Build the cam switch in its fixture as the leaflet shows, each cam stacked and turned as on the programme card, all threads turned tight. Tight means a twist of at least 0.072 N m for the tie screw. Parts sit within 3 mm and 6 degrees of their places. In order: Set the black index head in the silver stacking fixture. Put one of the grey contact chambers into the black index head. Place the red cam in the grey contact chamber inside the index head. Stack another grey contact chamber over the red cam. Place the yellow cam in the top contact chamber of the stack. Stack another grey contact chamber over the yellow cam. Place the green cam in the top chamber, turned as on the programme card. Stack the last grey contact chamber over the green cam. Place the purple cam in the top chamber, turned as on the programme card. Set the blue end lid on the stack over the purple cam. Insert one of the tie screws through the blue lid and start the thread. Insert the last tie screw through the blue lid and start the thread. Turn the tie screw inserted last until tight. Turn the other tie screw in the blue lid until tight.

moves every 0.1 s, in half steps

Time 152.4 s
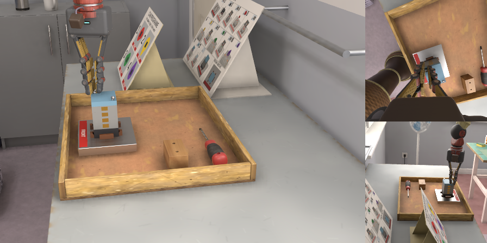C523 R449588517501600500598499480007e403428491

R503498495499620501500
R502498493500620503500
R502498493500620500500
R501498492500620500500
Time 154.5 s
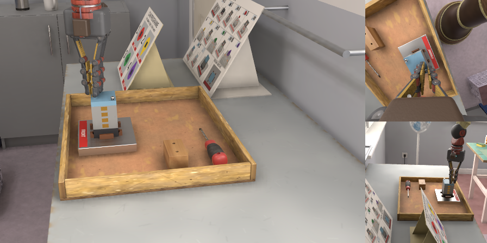C523 R448588514500600500402500518007e403427490

R494498500500578500500
R493498501500574500500
R494498500501548501500
R496498498501520501500
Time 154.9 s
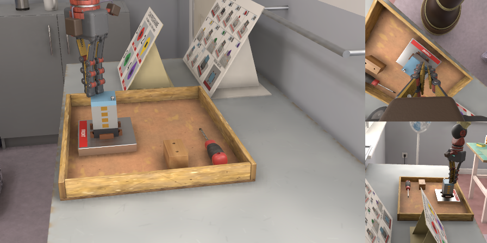C523 R448588514500600500421500562007e402427490

hold
hold
R497498497500500500510
hold
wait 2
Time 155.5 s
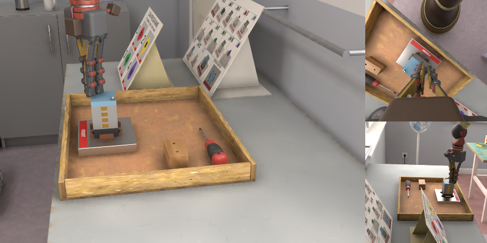C523 R448588514500600500422500562008e402427490

hold
R499498499
hold
R500496497
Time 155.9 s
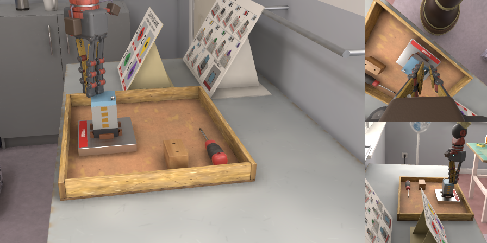C523 R447588514500600500422500562017e402427490

R500494497
hold
hold
hold
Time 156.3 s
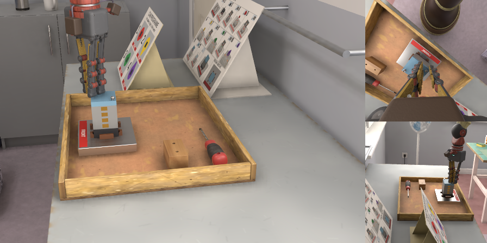C523 R448587514500600500422500562018e402427490

R497482500
R499468499500498500500
R499462499500488500500
R499470496500472500500
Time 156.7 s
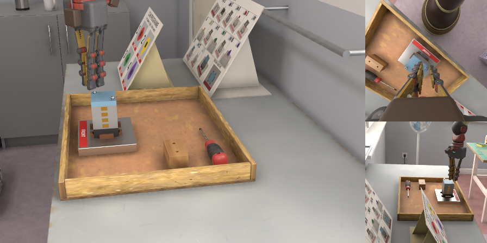C523 R447582514500600500418500558018e400424488

R502482496500442500500
R504492496500414500500
R505498493500396500500
R506496492500390500500
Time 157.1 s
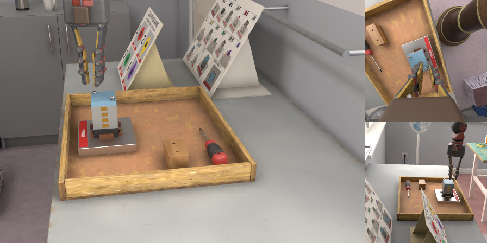C523 R449581514500600500400500500018e399423488

R506496489500388500500
R508496491500386500500
R505496490500386500500
R506496492500386500500
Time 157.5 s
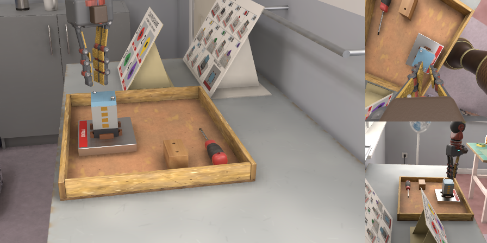C523 R450581512500600500430500428018e400423487

R505498490500386500500
R508498491500386500500
R508496491501386501500
R506496492501386501500
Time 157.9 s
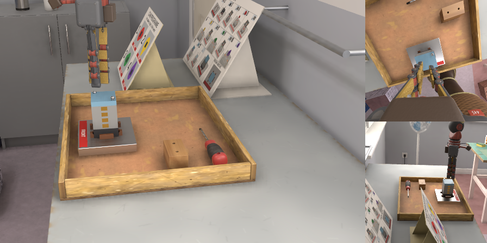C523 R452581511500600500503500400018e401423486

R505496490501386499500
R505498490501386499500
R506496489500386500500
R508496491500386500500
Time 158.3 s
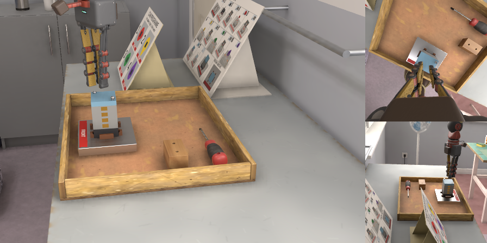C523 R453581509500600500567500426018e402424485

R508496491500386500500
R506498492501386499500
R506498492501386499500
R505498490501386499500
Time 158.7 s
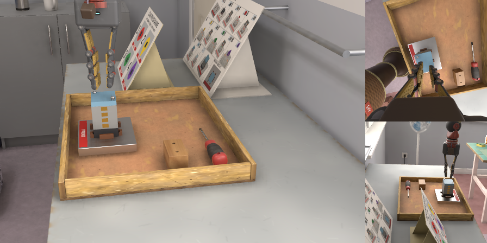C523 R456581508500600501600500507018e403424484

R505496490499386499500
R505496490499388499500
R506496492500388500500
R508498491500386500500
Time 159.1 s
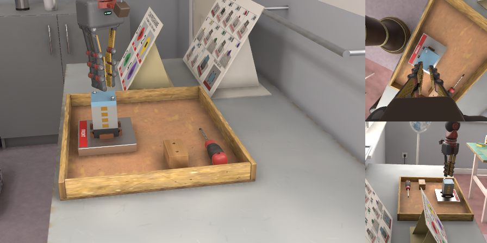C523 R457581506500600500565500576018e404424484

R508496491501386499500
R506496492501390499500
R505500493500404500500
R503508495500424500500
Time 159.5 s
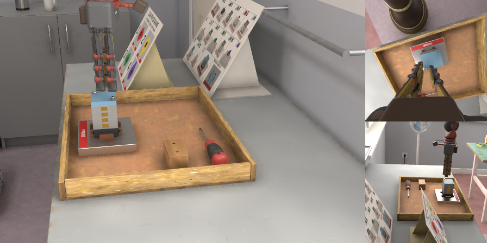C523 R459581505500600500498500600018e404425483

R502520496500454500500
R500526494500480500500
R498524494500494500500
R497512497
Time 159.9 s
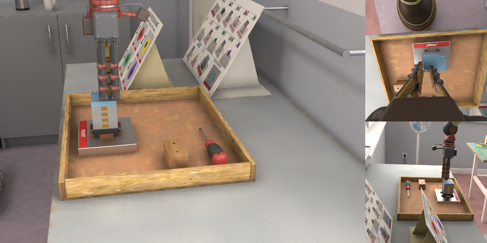C523 R459587504500600500483500598018e408428484

R499504499
hold
hold
hold
R499496499501504499482
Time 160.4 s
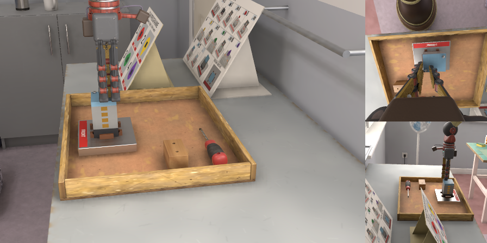C523 R459587505500600500483500599018e408429484

R499496499501508499500
R496496498500520500500
R497498500500538500500
R499498501500572500500
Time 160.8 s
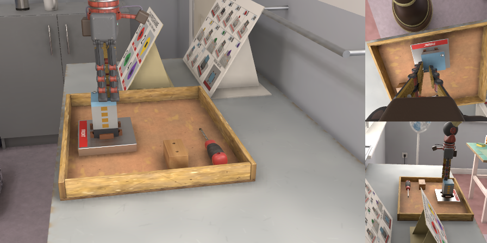C523 R459587505500600500497500600014e408429484

R500496503500604500500
R501496504500620500500
R501496504500624500500
R503496503500624500500
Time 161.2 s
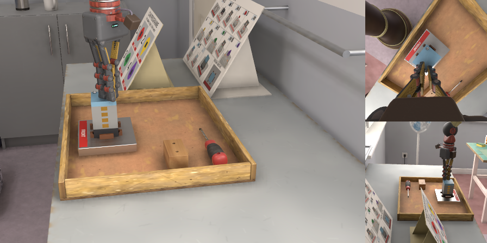C523 R460587506500600500569500573008e408429484

R504496502500624500500
R504496499500624500500
R504496499500626500500
R504496496500626500500
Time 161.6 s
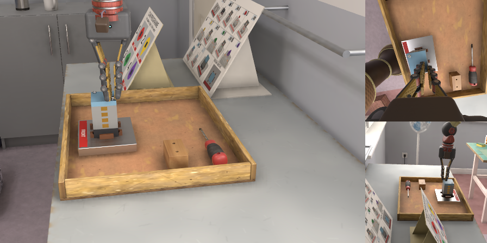C523 R461587506500600500600500493008e409429485

R503496495500624500500
R503496495500624500500
R502496493500624500500
R501496492500624500500
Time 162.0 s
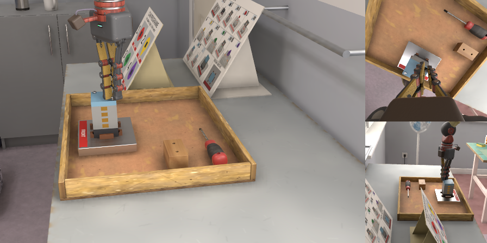C523 R462587506500600500559500419008e409430484

R499496493500624500500
R498496491500624500500
R496496490501624501500
R495496491501624501500
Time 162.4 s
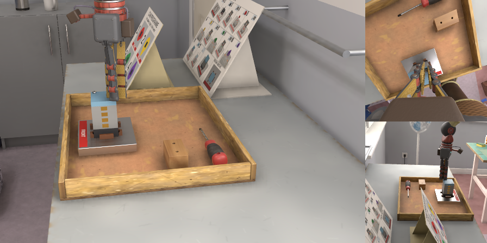C523 R462587504501600500476500403008e409430483

R493496493499624501500
R492496494499624501500
R492496494500626500500
R492496497500626500500
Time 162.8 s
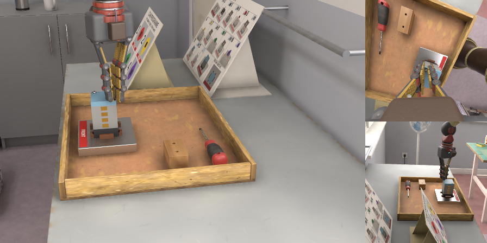C523 R461587503500600500410500457008e409429483

R492496497500624500500
R492496499500624500500
R492496499500624500500
R493496501500624500500
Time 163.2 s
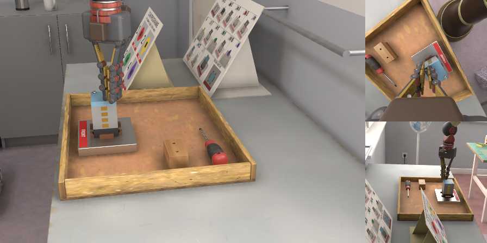C523 R460587503500600500409500542008e409429483

R494496502500616500500
R496496501500576500500
hold
R499496499500506500500
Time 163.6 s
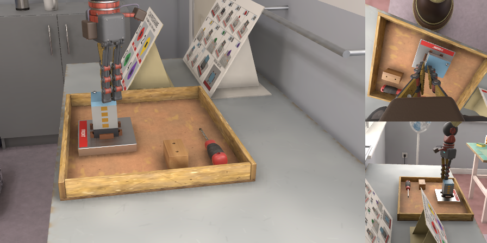C523 R459588504500600500445500583008e408429483

hold
hold
R497496497500496500510
R497496497500492500508
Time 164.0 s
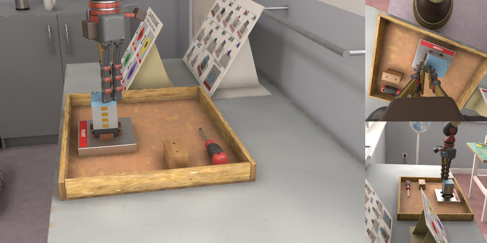C523 R460588504500600500445500583008e408429483

R497494497500478500500
R499494496500460500500
R502494496500428500500
R503494495500398500500
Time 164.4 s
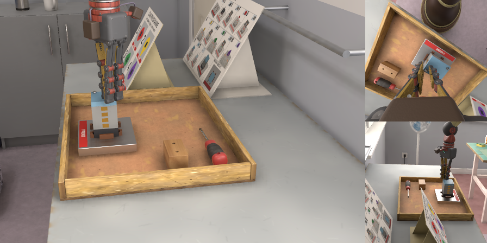C523 R460587504500600500423500564016e408429483

R504496496500380500500
R504496496501376499500
R504498499501374499500
R504496499500374500500
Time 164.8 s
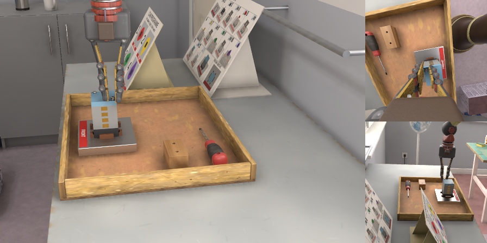C523 R461587503501600500401501484016e409429483

R503496500500376500500
R504496502500376500500
R503498503500376500500
R501496504500376500500
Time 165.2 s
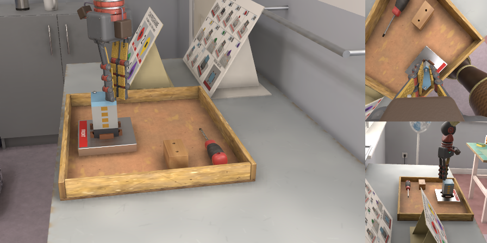C523 R462587504500600500450500414016e409429483

R498496504500376500500
R498496504500376500500
R496498504500376500500
R496496504500376500500
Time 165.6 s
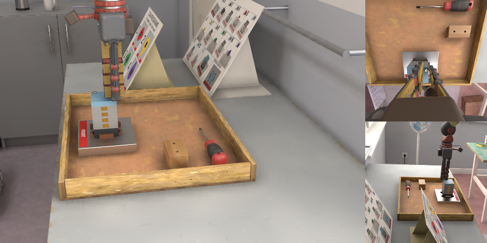C523 R462587505500600500534500406016e409430484

R496496504501376501500
R494496502501376501500
R493498501501376499500
R492496499501374499500
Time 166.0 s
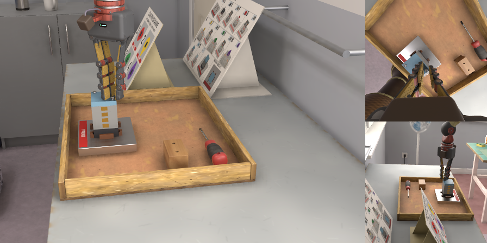C523 R461587506500600500594500466016e409429484

R490496498500374500500
R490496498500376500500
R492498497500376500500
R493496495501376499500
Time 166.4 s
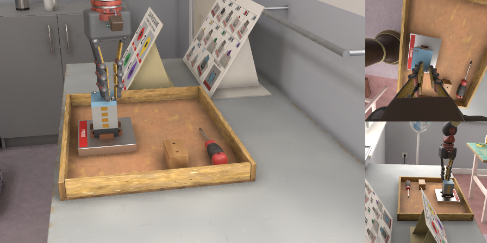C523 R460587506500600500586500551016e408429485

R493496493501376499500
R495496491500376500500
R495498491500376500500
R499500493500384500500
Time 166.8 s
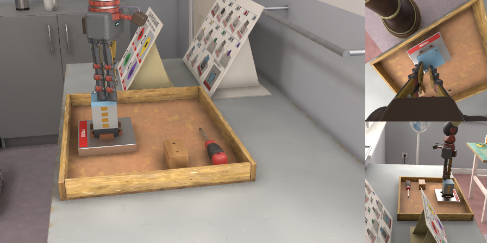C523 R459587505500600500516500599016e408429484

R498500494500424500500
hold
hold
R499496499501500499500
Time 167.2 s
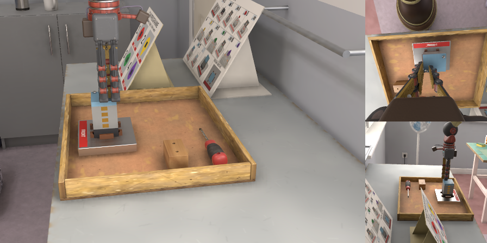C523 R459587505500600500483500599016e408429484

hold
hold
R497496497500504500484
R499496499500508500500
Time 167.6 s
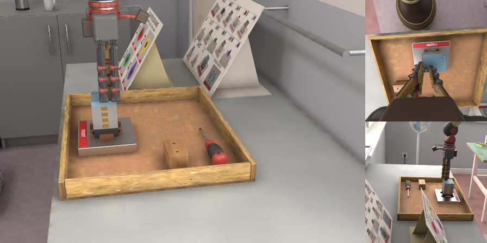C523 R459587505500600500483500599016e408429484

R499496499500520500500
R499498501500538500500
R499498501500572500500
R498498504500604500500
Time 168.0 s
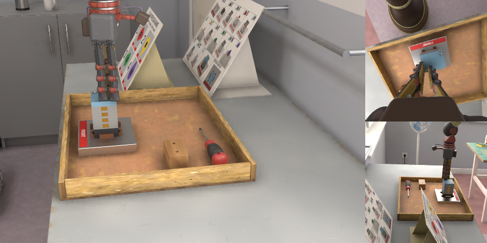C523 R459587505500600500512500599009e408429484

R501496504500622500500
R501496504500624500500
R503496503500624500500
R504496502500624500500
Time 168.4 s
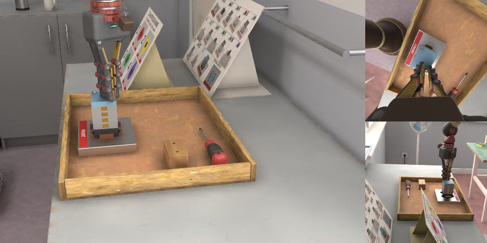C523 R460587506500600500583500556008e408429485

R504496499500624500500
R504496499500624500500
R504496496500624500500
R504496496500626500500
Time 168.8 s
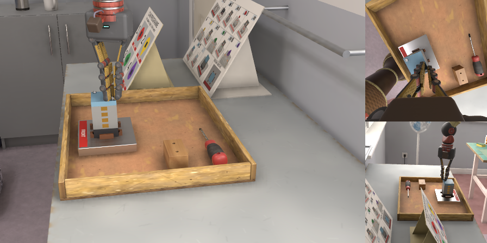C523 R461588506500600500596500472008e409430485

R503496495500626500500
R502496493500624500500
R502496493500624500500
R501496492500624500500
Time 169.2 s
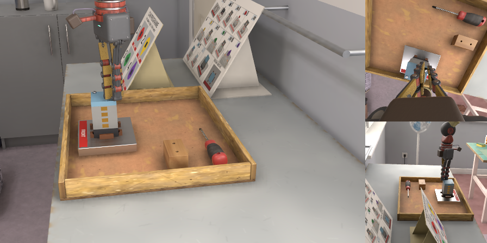C523 R462588505500600500540500408008e409430484

R498496491500624500500
R498496491500624500500
R495496491500624500500
R493496493500624500500
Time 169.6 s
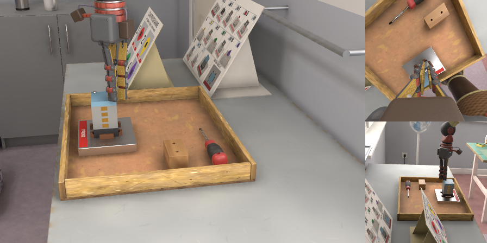C523 R462588504500600500455500411008e409430483

R492496494500624500500
R492496494499624501500
R492496497500626500500
R492496497500626500500
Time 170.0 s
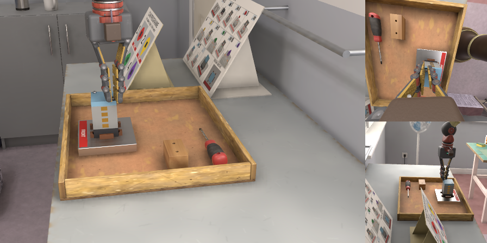C523 R461588503500600500403500478008e409429483

R492496499500624500500
R492496499500624500500
R491496502500624500500
R494496502500616500500
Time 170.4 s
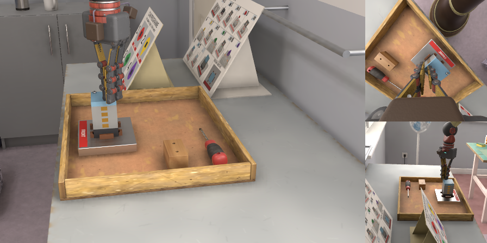C523 R460588504500600500421500561008e408429483

R496496501500576500500
hold
R499496499500506500500
hold
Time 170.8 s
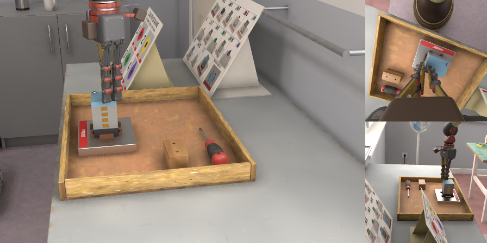C523 R460588504500600500445500584008e408429484

hold
R497496497500496500510
R497496497500492500508
R497494497500480500500
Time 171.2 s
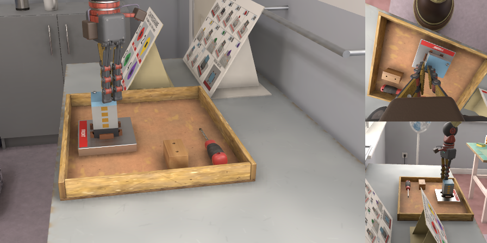C523 R460588504500600500443500582008e408429484

R499494496500460500500
R502492496500426500500
R503494495501396501500
R504494496501380501500
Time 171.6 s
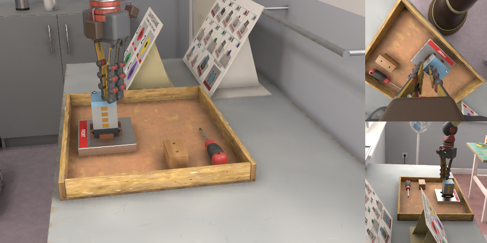C523 R460587504500600500412500547016e408429483

R504496496501376499500
R504496499501374499500
R504498499500374500500
R504498502500376500500
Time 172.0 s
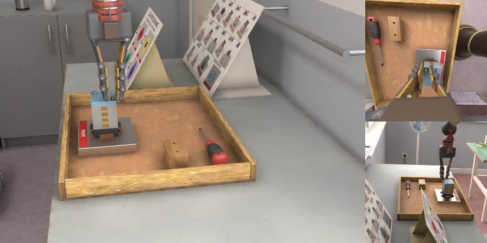C523 R461587503500600500407500462016e409429483

R504498502500376500500
R501496501500376500500
R500496503500376500500
R498496504500376500500
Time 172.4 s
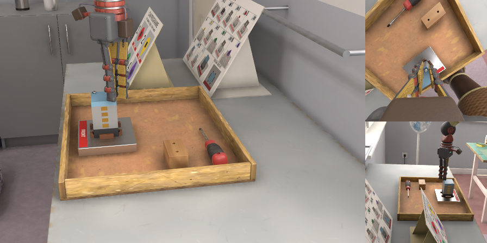C523 R462587504500600500470500405016e409429484

R500496506500376500500
R498496504501374501500
R496496504501374501500
R494496502501376499500
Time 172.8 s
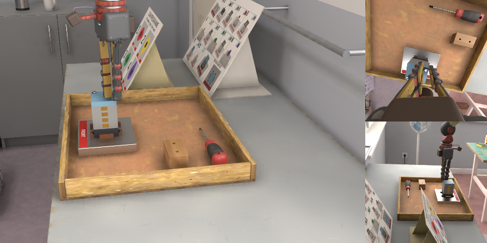C523 R462587506500600500554500416016e409430484

R491496502501376499500
R490496501500376500500
R492498499500376500500
R493498498500374500500
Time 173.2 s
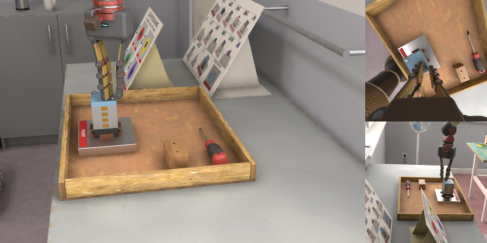C523 R461587506500600500599500488016e408429485

R493498498500374500500
R492496497501376499500
R490496495501376499500
R493496493500376500500
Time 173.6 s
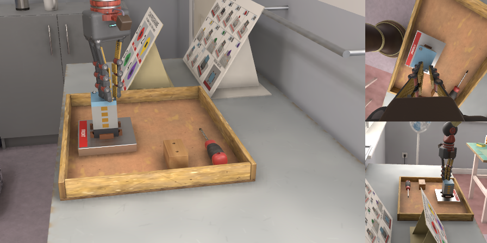C523 R460587506500600500573500569016e408429484

R495496491500376500500
R498498491500376500500
R498500491500384500500
R498500494500424500500
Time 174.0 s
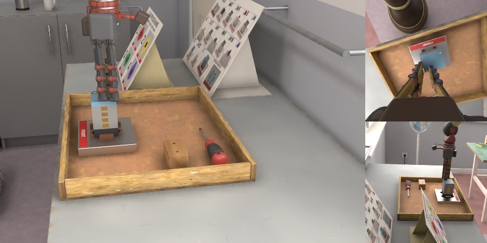C523 R459587505500600500495500600016e408429484

R497498497500468500500
hold
hold
R499496499500504500484
